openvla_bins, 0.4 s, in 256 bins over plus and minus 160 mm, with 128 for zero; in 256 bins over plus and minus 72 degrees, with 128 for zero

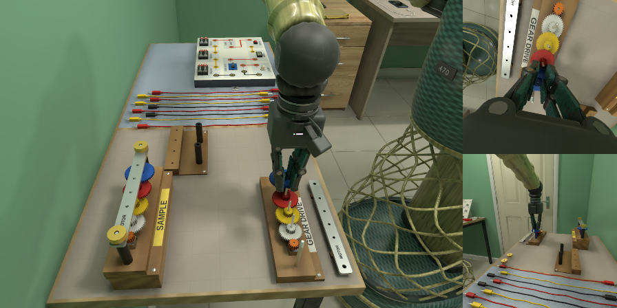R 101 40 573, -1 76 65, -100 3 -4, 14. Camera 499, 1 -76 -65

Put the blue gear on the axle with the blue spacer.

128 134 133 128 127 127 55
